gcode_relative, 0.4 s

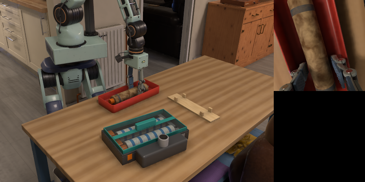R 376 194 34, 0 1 -100, -96 -27 0, 52. Base. Camera 1378 -304 611, -79 40 -46, 44 90 2

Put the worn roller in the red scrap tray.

G91 G1 X-0.1 Y0.1 Z0.7
